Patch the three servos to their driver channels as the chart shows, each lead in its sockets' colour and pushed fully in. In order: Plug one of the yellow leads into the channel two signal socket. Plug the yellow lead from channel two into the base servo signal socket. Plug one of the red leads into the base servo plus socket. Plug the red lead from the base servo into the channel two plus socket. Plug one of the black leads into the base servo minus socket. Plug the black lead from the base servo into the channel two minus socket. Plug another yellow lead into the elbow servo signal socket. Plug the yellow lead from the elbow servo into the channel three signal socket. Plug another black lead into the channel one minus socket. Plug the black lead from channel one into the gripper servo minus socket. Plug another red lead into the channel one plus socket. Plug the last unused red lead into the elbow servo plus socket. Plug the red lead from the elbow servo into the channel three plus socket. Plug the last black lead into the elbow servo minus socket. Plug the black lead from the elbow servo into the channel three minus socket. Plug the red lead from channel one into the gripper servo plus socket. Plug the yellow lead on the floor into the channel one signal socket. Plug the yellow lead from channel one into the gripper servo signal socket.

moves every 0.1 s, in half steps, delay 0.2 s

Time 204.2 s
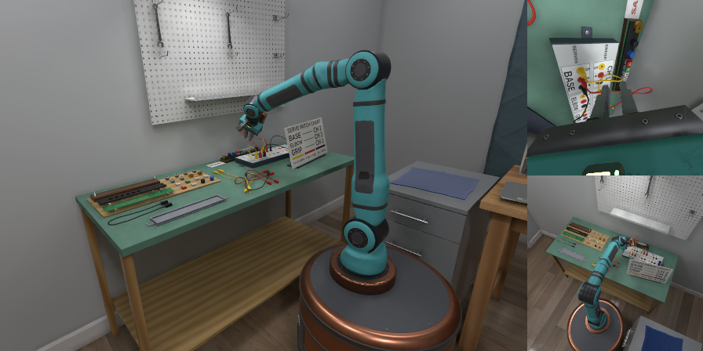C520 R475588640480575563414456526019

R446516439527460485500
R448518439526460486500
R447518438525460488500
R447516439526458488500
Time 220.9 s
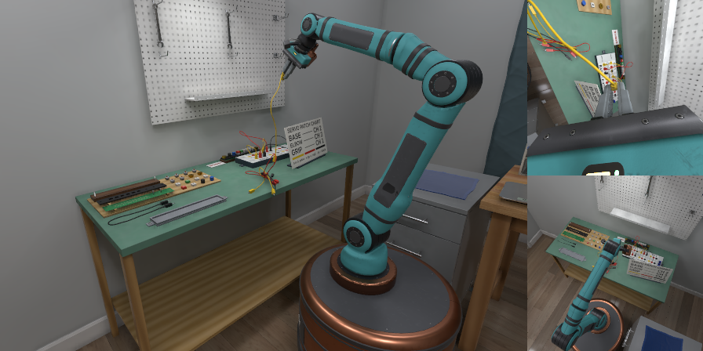C520 R515510595454581538439441553010

R362534525461512483500
R368542528460510484500
R375554532457508491500
R382566538454506494500
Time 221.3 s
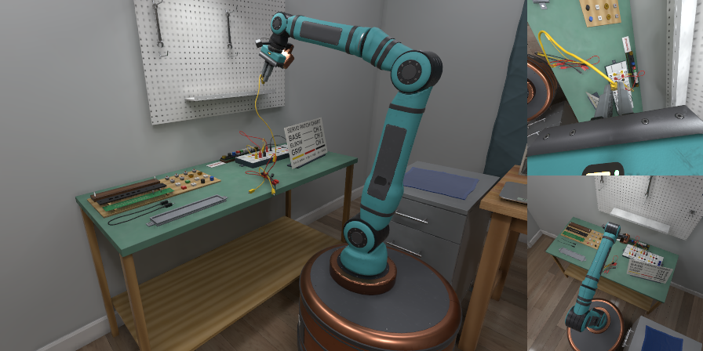C520 R493515600466591522439461569010

R397580544452506504500
R411590549451504509500
R430598554452502516500
R445604556453500519500
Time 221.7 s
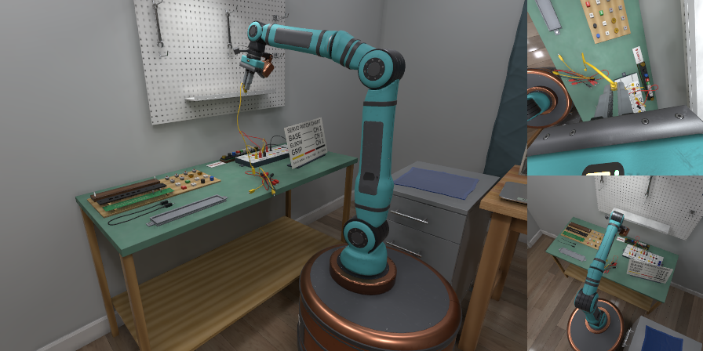C520 R474526606469595500441481578010

R460612557455498524500
R470618557459498525500
R483626554470500520500
R495632551482500514500
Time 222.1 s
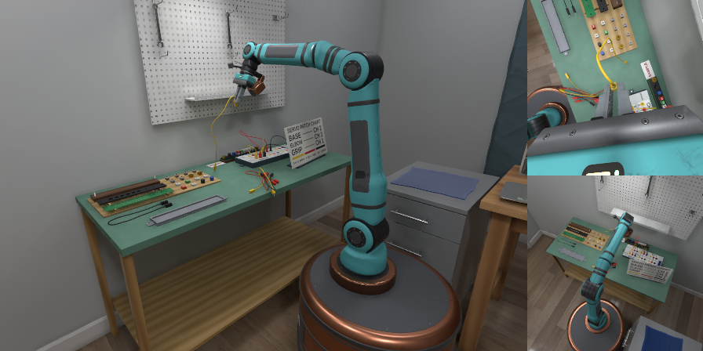C520 R465543615459588475441496581010

R513634540
R532636531
R553630522
R573620522
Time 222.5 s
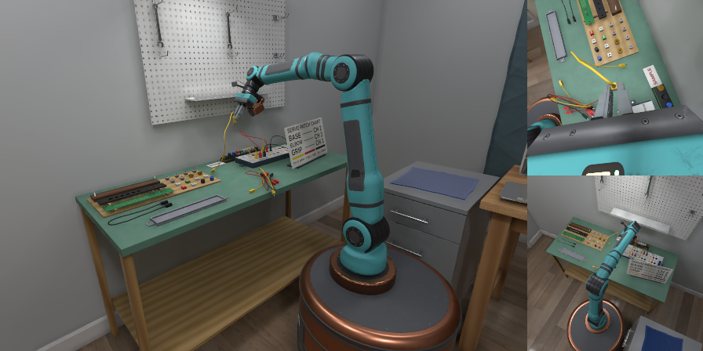C520 R464565623453581466441500581010

R590604537
R598584555
R603562576
R601542592
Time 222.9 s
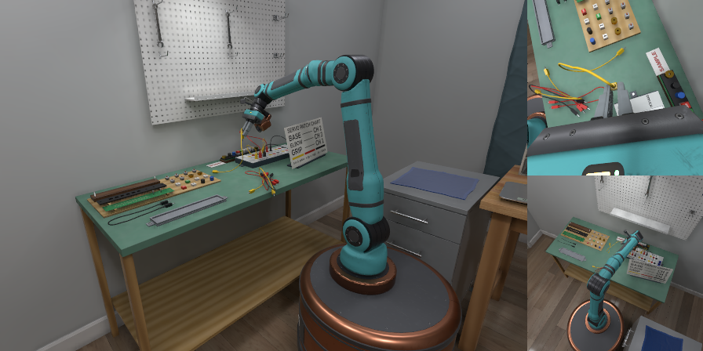C520 R475584628452581466442500581010

R600528604
R597518611
R594516615
R588522610
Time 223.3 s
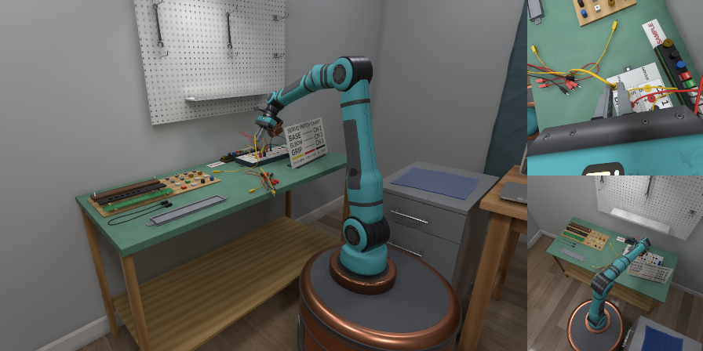C520 R491591642452581466441500581010

R570542587
R549564559
R525570531
R509564512
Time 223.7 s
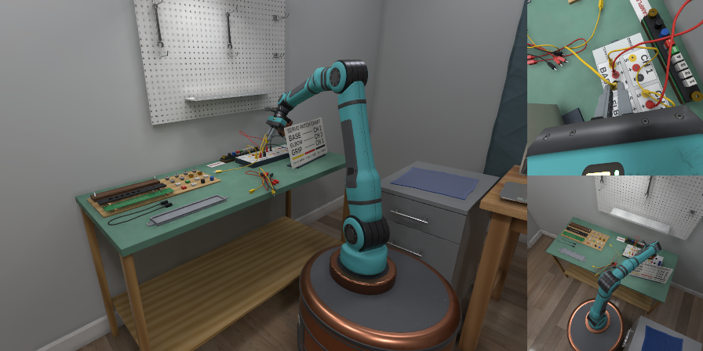C520 R504596659453581466441500581010

R503546502
R501528498
hold
hold
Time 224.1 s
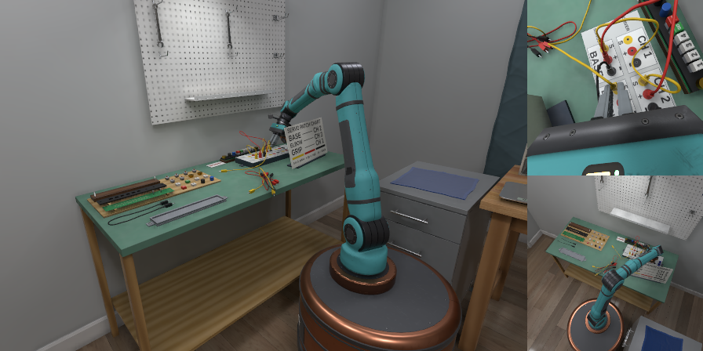C520 R506606662453581466441500581010

hold
hold
hold
hold
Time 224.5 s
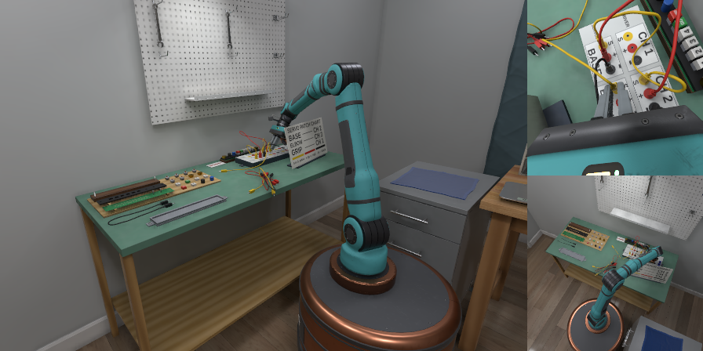C520 R507607662453581466441500581010

R500496497
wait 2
R500498497501500498490
R501500496
R499504494502500497500
R498508496
R500512497
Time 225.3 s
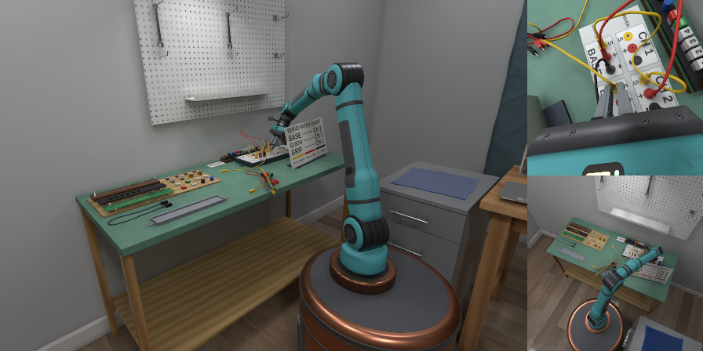C520 R506607662453582466441500581010

R500514497
R500514497
R500514497
R498516496
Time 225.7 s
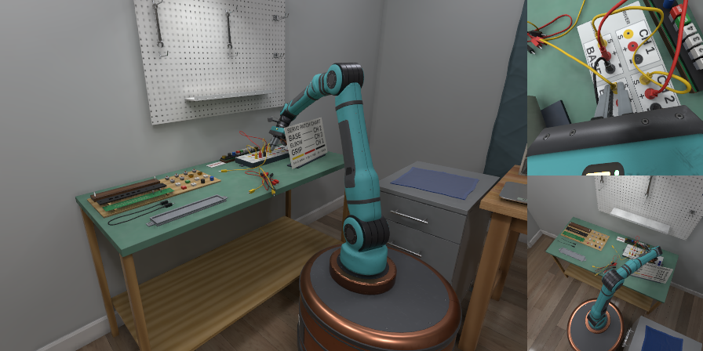C520 R507609662454582467441500581010

R498516496
R498518496
R498520496
R498524496
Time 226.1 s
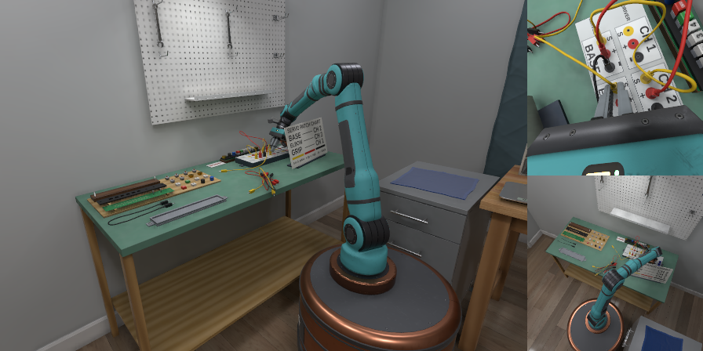C520 R507611662454582467442500581010

R498520496
R500498497500500500500
hold
hold
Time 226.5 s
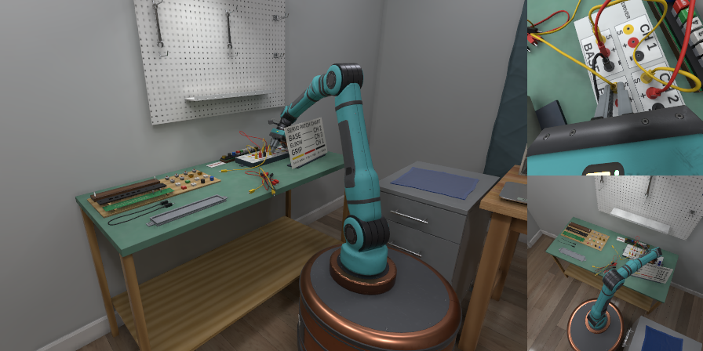C520 R507612662453582467442499581010

R498498496501500498500
hold
hold
R500498497500500500510
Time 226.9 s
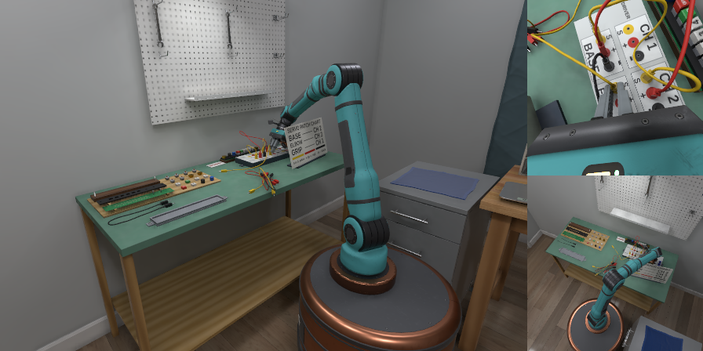C520 R507612662454582467442500581010

R498498496500500500509
hold
hold
hold
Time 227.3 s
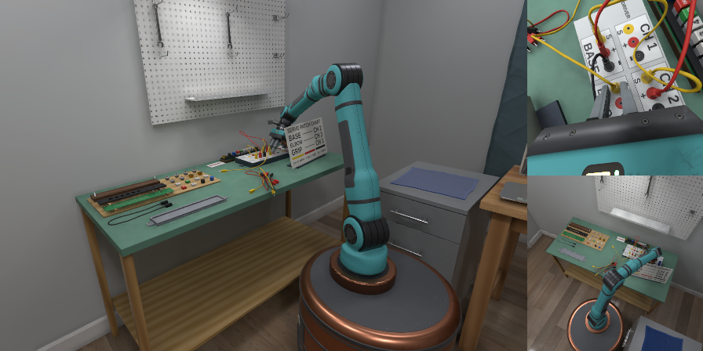C520 R506612661454582467442500581019

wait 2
R503476500
R504454501
R501422498502498501500
R496400492504494501500
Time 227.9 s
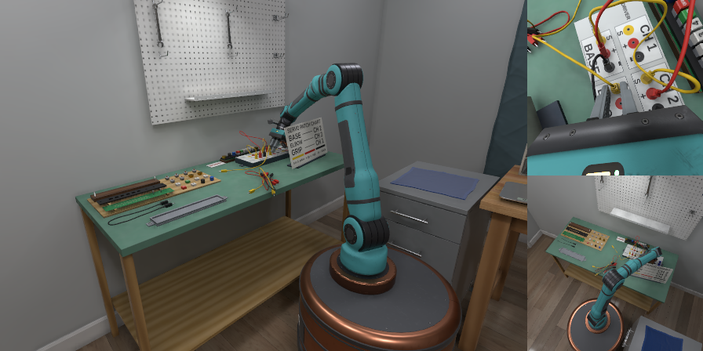C520 R507610662454582467442500581019

R486384485512486504500
R478378479521476508500
R473380473527468511500
R469388469530464514500
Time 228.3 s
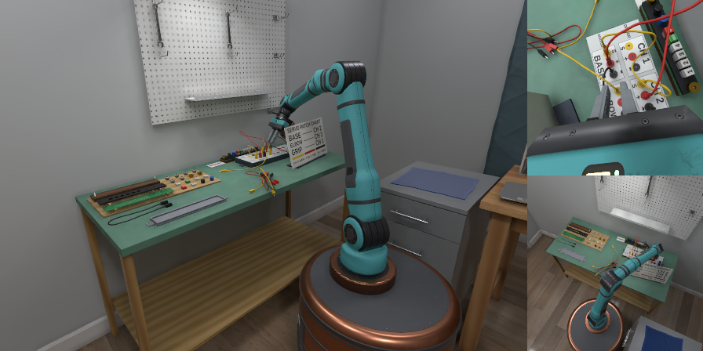C520 R505593660454583468437495577019

R466400469530462514500
R464410466531462515500
R461420465530462513500
R462428464531462514500
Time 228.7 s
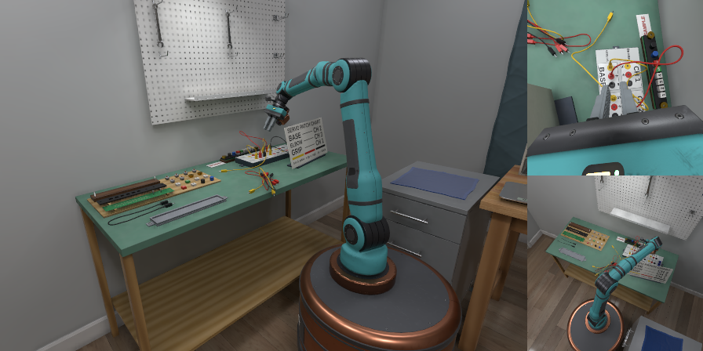C520 R500577656454585473423478560019

R461436464531462513500
R460442464532462514500
R460448462531464513500
R459456461531464515500
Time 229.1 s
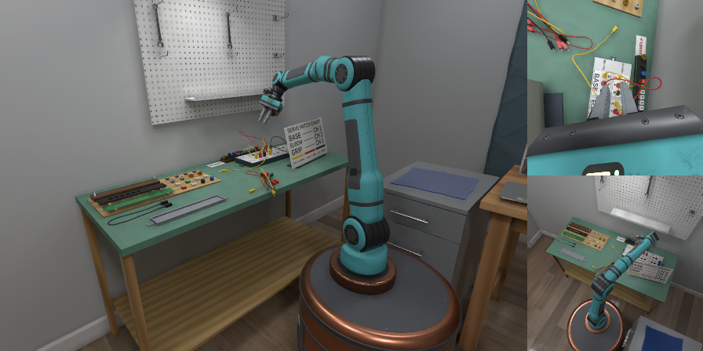C520 R494566650453586478415463538019

R459464462531464514500
R457468460531462514500
R456474460532462514500
R458480462530462514500
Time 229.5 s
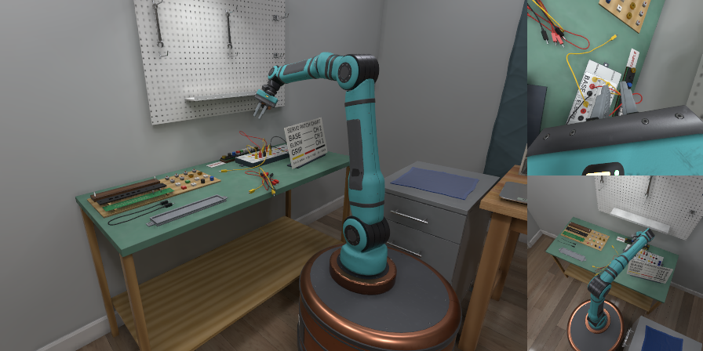C520 R487560645451585483413453513019

R459486461531464514500
R460492462530464514500
R459498462531464515500
R459502463530462513500
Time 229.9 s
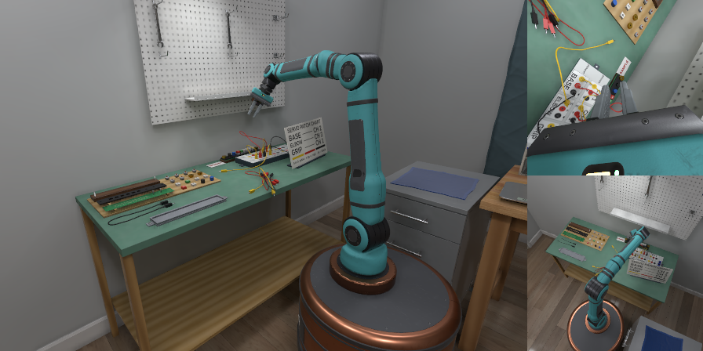C520 R480558639448584487417446486019

R460506463532462514500
R460512461531462515500
R461518464531462513500
R461524463531464514500
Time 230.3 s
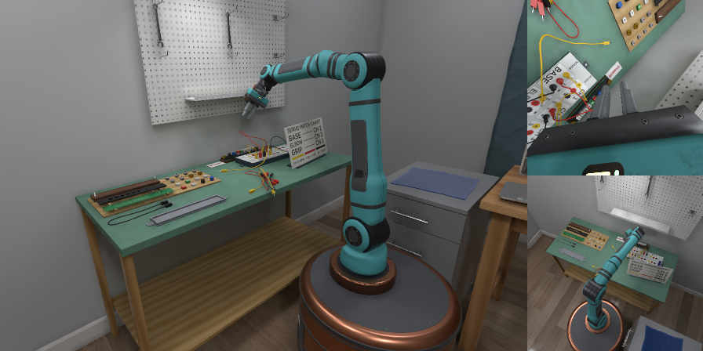C520 R473559633444582490427445460019

R461530465532464513500
R463534466532464514500
R464538465531462514500
R465542467531462515500
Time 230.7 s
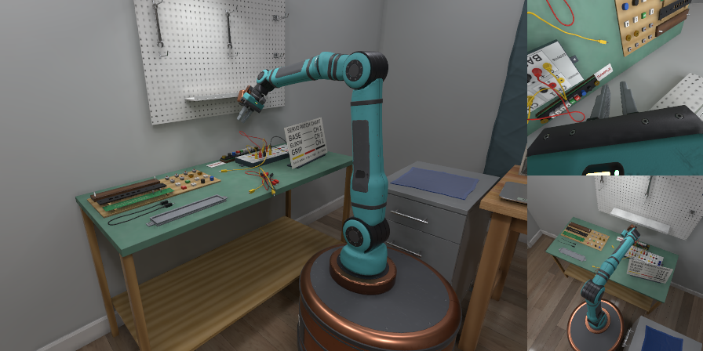C520 R467564628440580492441449437019

R468550467530462514500
R467554467531462513500
R468560470532464514500
R469566471531464513500
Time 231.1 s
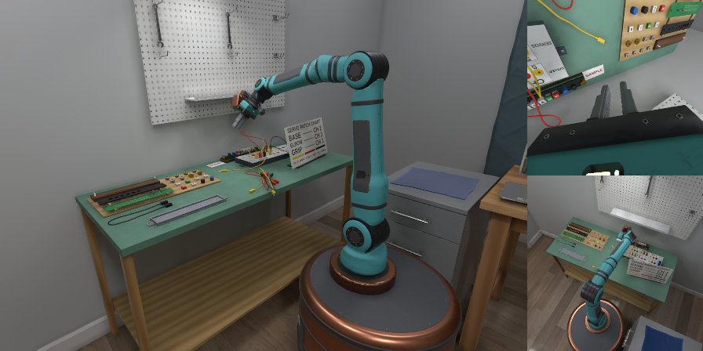C520 R461572623436576492460458418019

R471572473530464515500
R472576474531462515500
R474582476531462514500
R476588477532462513500
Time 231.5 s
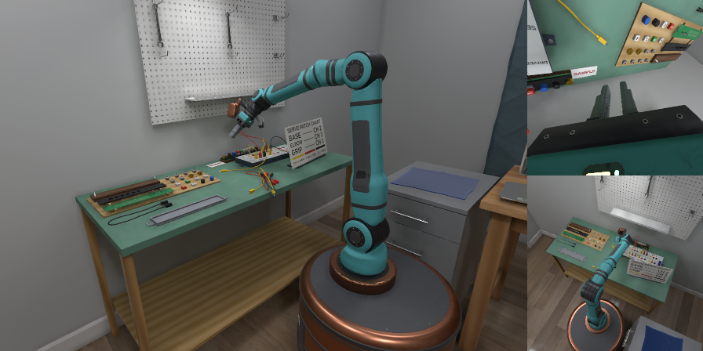C520 R456583618432573491481471406019

R478594479530462513500
R482598480529464513500
R485596485529466513500
R488590486524470510500
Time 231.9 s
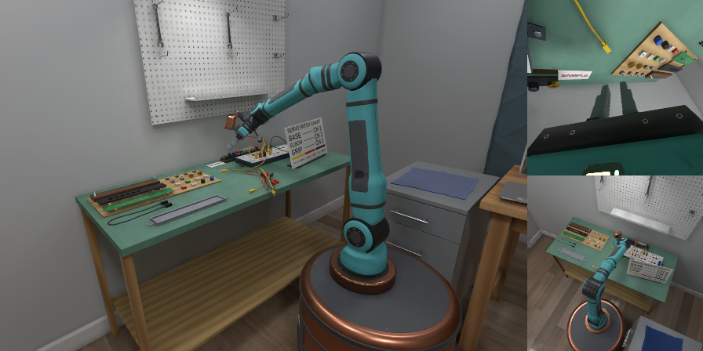C520 R452598615429569489503487401019

R492580492518478507500
R497564494512486505500
R499546496
R500526498
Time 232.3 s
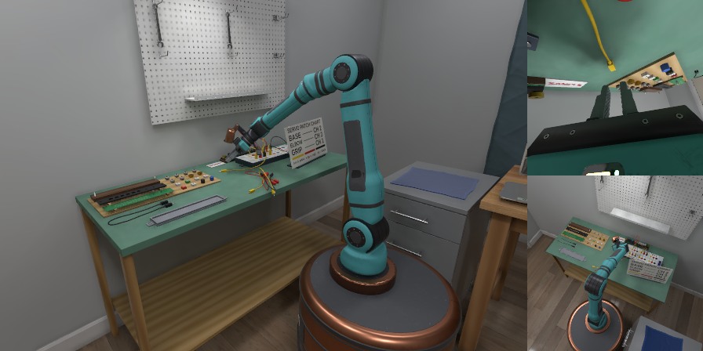C520 R451612613427567486517499401019

hold
hold
hold
hold
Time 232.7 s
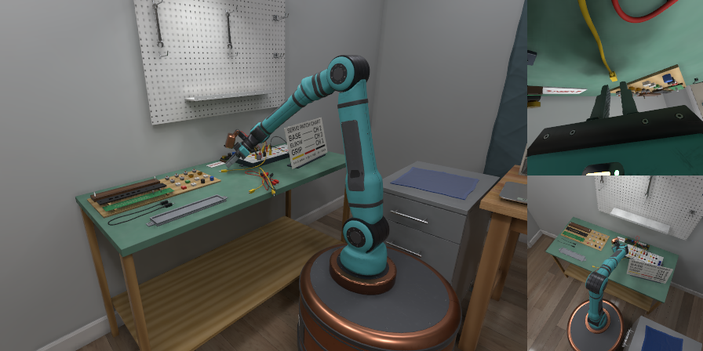C520 R450615613427567486518500402019

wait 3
R502498500
hold
hold
R494512499500496500500
R486526498500494498500
R480534497
R482530497
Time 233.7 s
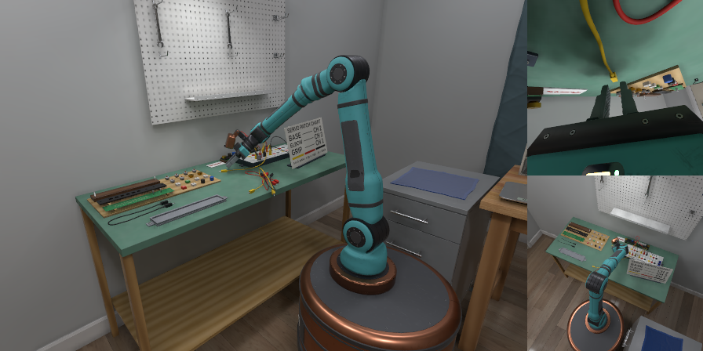C520 R450616613427567486519500402019

hold
R496508497
hold
hold
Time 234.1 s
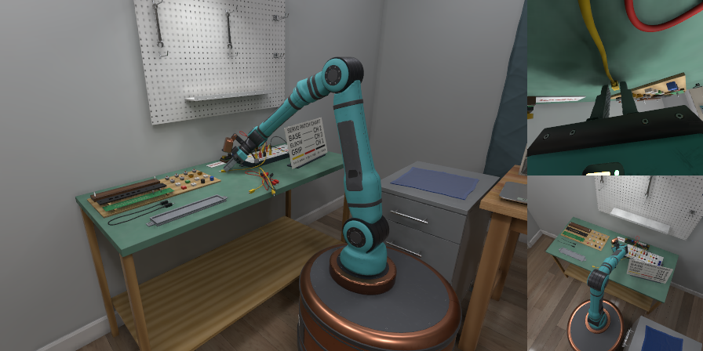C520 R447621613428567484521500402019

hold
hold
R500498498500500502481
hold
hold
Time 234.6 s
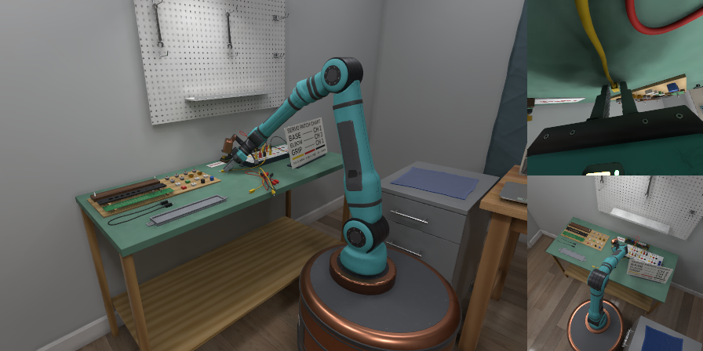C520 R447621613428567484521500402019

hold
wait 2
R502478502504500501504
R503460505510498502500
R504444509520496500500
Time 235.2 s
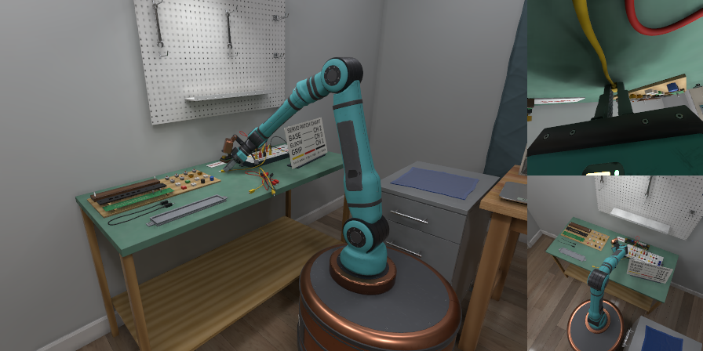C520 R447621613427567484521500402010

R504440511531494498500
R504440513542492496500
R505440515546490493500
R505440515549490493500
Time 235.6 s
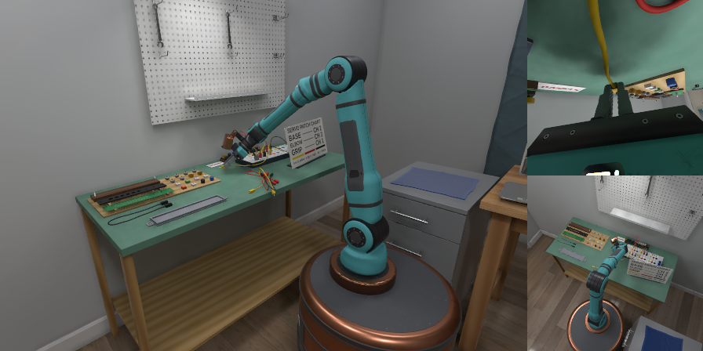C520 R448614615428568490523511403010

R506440518549490492500
R505440518550490491500
R506440516550490492500
R505440516551488493500
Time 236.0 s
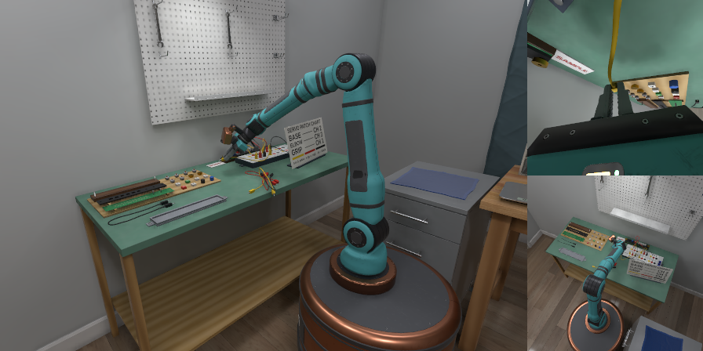C520 R448605617431572505530535411010

R506438519551488493500
R505438519552488493500
R507438519551490494500
R506438519550490494500
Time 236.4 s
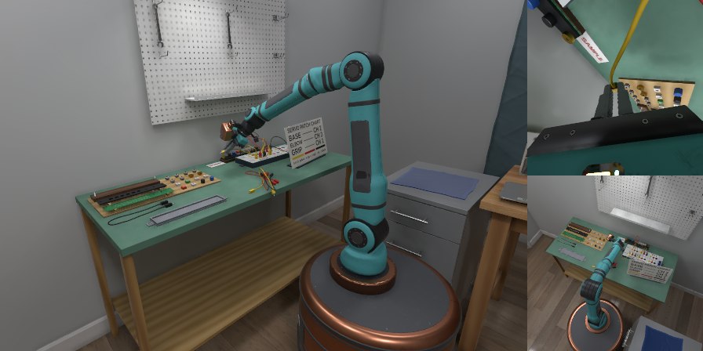C520 R449596620433571521537556426010

R508440518550490494500
R507440519551490495500
R506438519551488495500
R506438518551488496500
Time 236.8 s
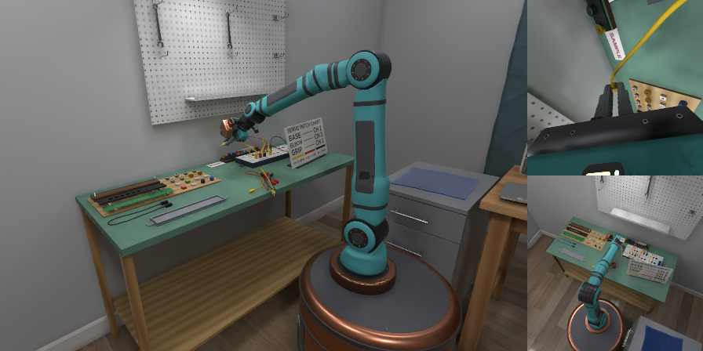C520 R450586624434566536543573447010

R506438520551488494500
R507438521550488495500
R508436519550488496500
R507436519552488496500
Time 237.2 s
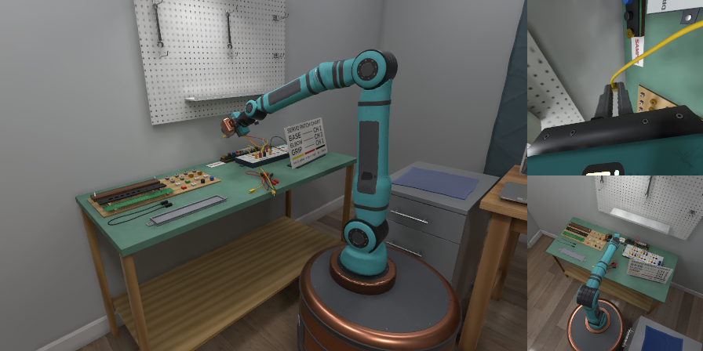C520 R451577627433556549548583472010

R507436521552488496500
R508436521550488496500
R509436523550488495500
R512438525550488496500
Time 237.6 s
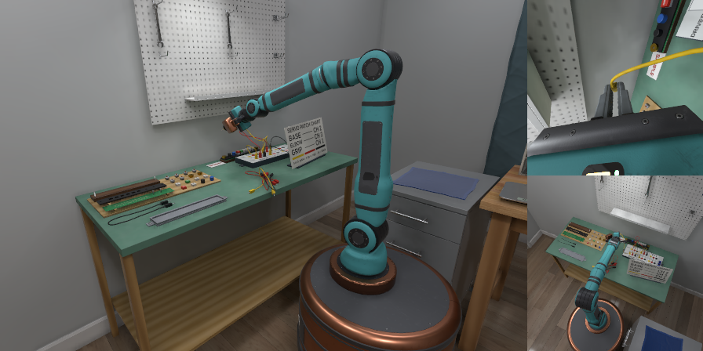C520 R451567630430543558552586499010

R515438528550488494500
R518440529551488494500
R520440532550488493500
R523444537551488493500
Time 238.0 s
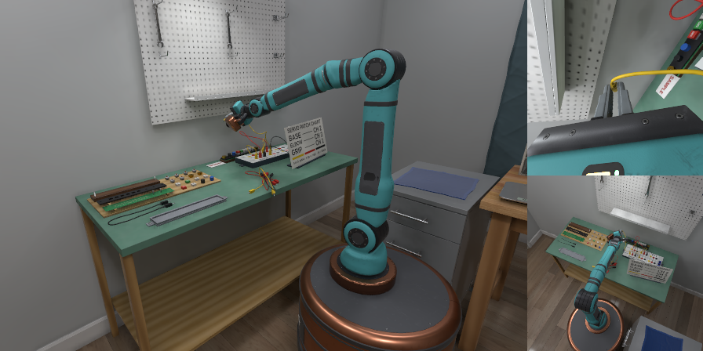C520 R453558634427528562553581526010

R528448540550488492500
R531452544549488491500
R537456548549488489500
R541462552548488487500
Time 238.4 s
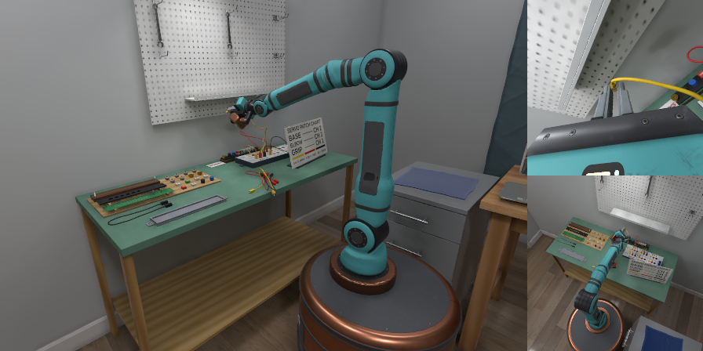C520 R456549640424514563554567550010

R546468553549488486500
R550476555547486485500
R552482556547486482500
R554490559545484480500
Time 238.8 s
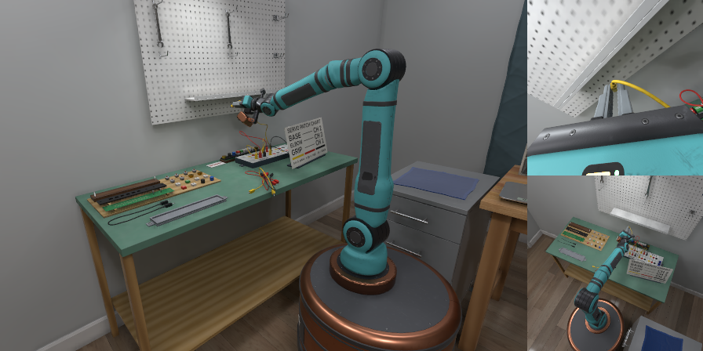C520 R463543649420503560554547570010

R556496559543484478500
R559504560543482478500
R561508559540480476500
R560510558538478474500
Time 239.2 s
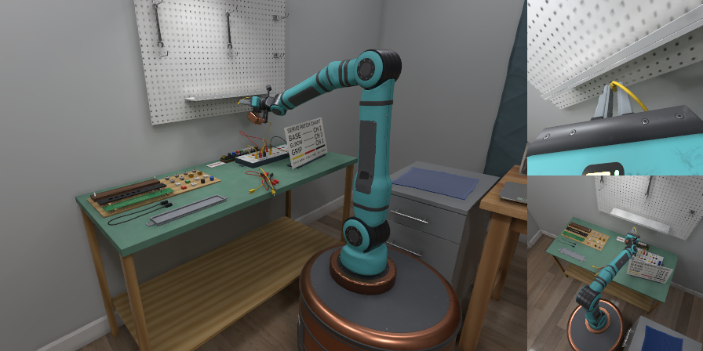C520 R471542658415498553551522583010

R560512559536476474500
R559516558535474472500
R560518556533474472500
R561522555531472470500
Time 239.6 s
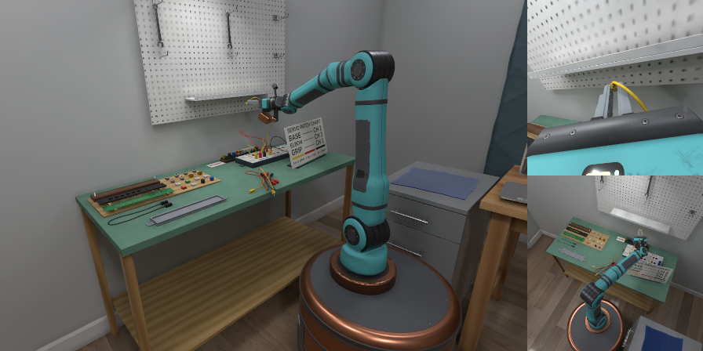C520 R481544668409500541541496591010

R561524552530470470500
R559530548526468469500
R557536545524468467500
R555542540522466467500
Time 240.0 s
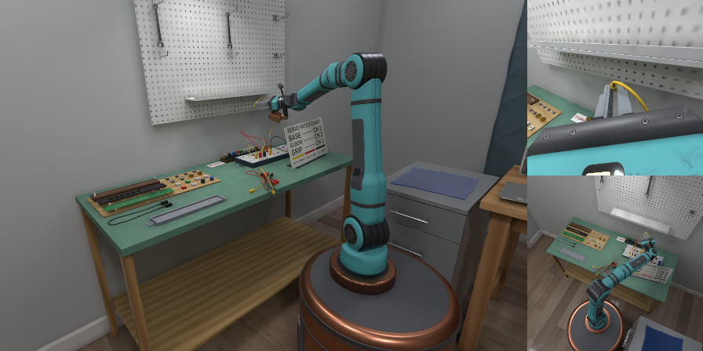C520 R490548677404510528524475594010

R554546537519464467500
R553550532515464467500
R551554527513464466500
R545558518510462466500
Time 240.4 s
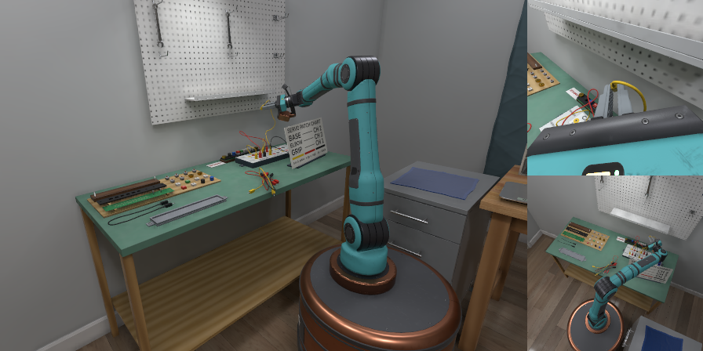C520 R499555684404525511501461592010

R541562513508462467500
R537564507505460466500
R534564503503460466500
R532566499502460465500
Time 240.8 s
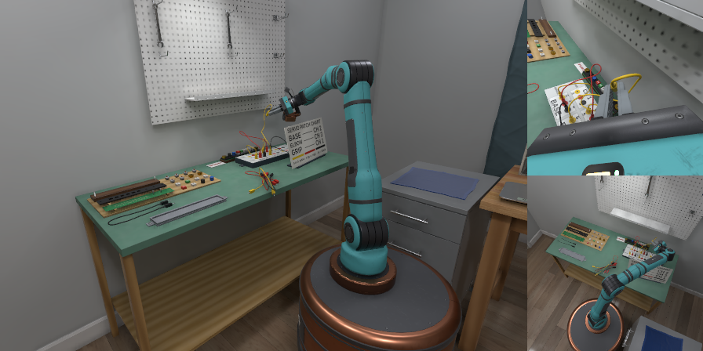C520 R506565687410542494475458587010

R529566498500460465500
R527568496496460464500
R525566497495460466500
R524568498493462465500
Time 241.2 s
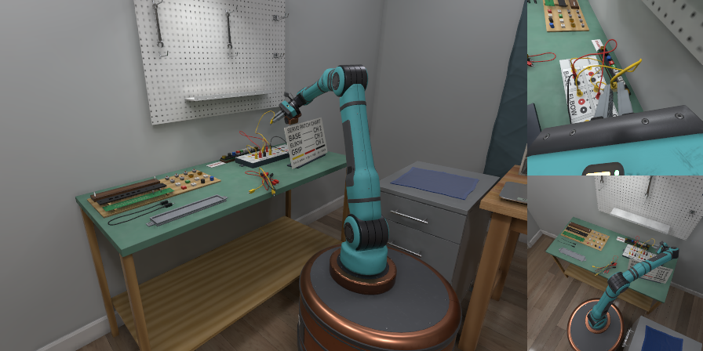C520 R511576688422558476449465578010

R525568498493462465500
R521570498490462464500
R517570500490462466500
R507572505488468471500
